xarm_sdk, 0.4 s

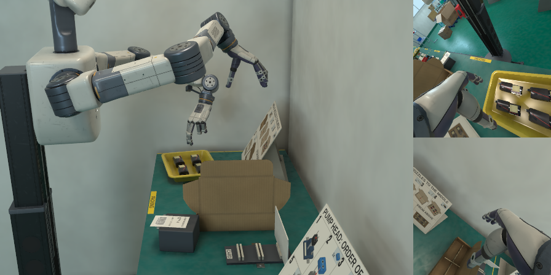R 624 23 472, 0 0 -100, 100 0 0, 96, tips 15 -12 123, 21 106 124, 4 106 125, -13 107 122, -28 104 102. L 496 377 182, 9 13 -99, 66 73 15, 96, tips 15 10 124, 23 -101 125, 6 -104 126, -10 -41 66, -22 -40 59. Base. Camera 267 -1666 846, 12 94 -31, 99 -14 -2
right.set_servo_cartesian([624.1, 23.0, 472.4, 179.9, -0.1, 89.9])
right.set_gripper_position(850)
right.move_thumb(15.0, -12.0, 123.1)
right.move_index(21.1, 105.6, 124.2)
right.move_middle(4.0, 106.3, 125.3)
right.move_ring(-12.5, 106.7, 121.6)
right.move_little(-28.1, 104.4, 102.2)
left.set_servo_cartesian([495.8, 377.4, 182.0, 171.3, -1.2, 138.0])
left.set_gripper_position(850)
left.move_thumb(14.9, 10.3, 123.6)
left.move_index(23.1, -101.3, 125.4)
left.move_middle(6.3, -104.3, 125.9)
left.move_ring(-9.8, -40.5, 65.8)
left.move_little(-21.5, -39.5, 59.1)
base.move(0.0, 0.0, 0.0)

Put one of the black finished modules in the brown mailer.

right.set_servo_cartesian([624.6, 23.0, 471.8, 179.9, -0.1, 89.9])
right.move_thumb(14.9, -12.0, 123.1)
left.set_servo_cartesian([497.3, 395.5, 170.9, 164.4, -4.1, 166.3])
left.move_thumb(14.9, 10.4, 123.5)
left.move_index(23.3, -104.9, 124.7)
left.move_middle(6.3, -105.0, 125.5)
left.move_ring(-9.8, -40.6, 65.9)
left.move_little(-21.4, -39.5, 59.1)
base.move(0.0, 0.1, 0.0)
